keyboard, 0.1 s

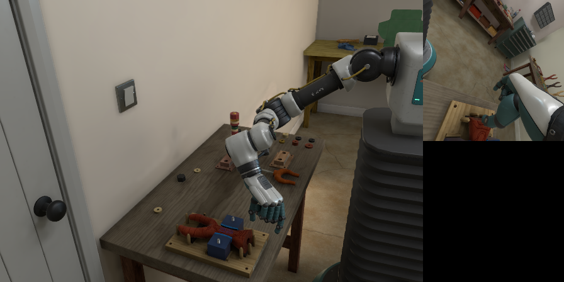R 123 644 780, -14 98 -16, 74 -1 -67, 44, tips 15 7 124, 15 87 125, 6 44 74, -10 40 66, -21 39 60. Base. Camera 755, -2 44 90, 100 4 0

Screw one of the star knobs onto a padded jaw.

> s1 B -1 0 -0.6
